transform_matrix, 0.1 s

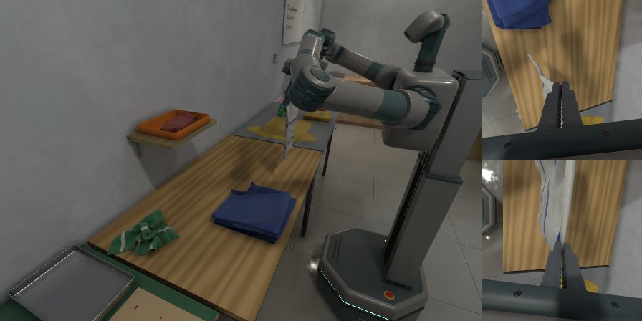R 542 -73 1188, 33 13 -94, 94 -5 32, 4. L 544 171 1188, 34 -13 -93, 94 5 33, 4. Base. Camera 257 1233 1479, 38 -79 -48, -90 -43 -1
right matrix: 0.007 0.944 0.329 0.542 0.990 -0.052 0.129 -0.073 0.139 0.325 -0.935 1.188; gripper: 0.004
left matrix: 0.002 0.942 0.336 0.544 0.990 0.046 -0.132 0.171 -0.140 0.333 -0.932 1.188; gripper: 0.004
base: 0.000 0.000 0.000

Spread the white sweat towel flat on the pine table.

right matrix: 0.010 0.944 0.331 0.542 0.990 -0.055 0.127 -0.073 0.138 0.327 -0.935 1.189; gripper: 0.002
left matrix: 0.001 0.942 0.337 0.544 0.990 0.046 -0.131 0.171 -0.139 0.334 -0.932 1.189; gripper: 0.006
